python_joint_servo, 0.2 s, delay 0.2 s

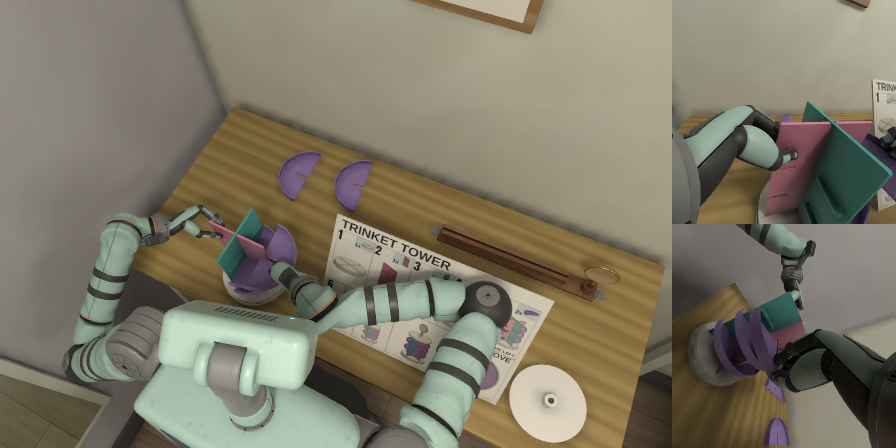R joints 90 27 -78 132 48 -77 75, 314 136 187, 38 23 -90, 16 94 31, 0, tips 13 34 104, 23 42 104, 5 45 105. L joints -16 38 39 134 118 -80 51, 330 320 192, 13 -81 -57, -99 -11 -8, 0, tips 13 -32 104, 21 -43 106, 5 -43 106. Torso joints 232. Base. Camera 30 -207 1222, 37 26 -89, 47 -88 -6
right.servo_j([1.569, 0.463, -1.369, 2.297, 0.841, -1.339, 1.307])
right.gripper.move(0.000)
right.move_thumb(0.013, 0.034, 0.104)
right.move_index(0.023, 0.042, 0.104)
right.move_middle(0.005, 0.045, 0.105)
left.servo_j([-0.282, 0.657, 0.689, 2.332, 2.057, -1.402, 0.894])
left.gripper.move(0.000)
left.move_thumb(0.013, -0.032, 0.104)
left.move_index(0.021, -0.043, 0.106)
left.move_middle(0.005, -0.043, 0.106)
torso.move(0.232)
base.move(0.000, 0.000, 0.000)

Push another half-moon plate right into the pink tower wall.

right.servo_j([1.581, 0.423, -1.365, 2.248, 0.845, -1.327, 1.295])
right.move_thumb(0.017, 0.062, 0.088)
right.move_index(0.017, 0.031, 0.098)
right.move_middle(0.004, 0.032, 0.097)
left.servo_j([-0.283, 0.651, 0.682, 2.329, 2.051, -1.405, 0.887])
left.move_thumb(0.013, -0.057, 0.092)
left.move_index(0.015, -0.028, 0.098)
left.move_middle(0.004, -0.028, 0.096)
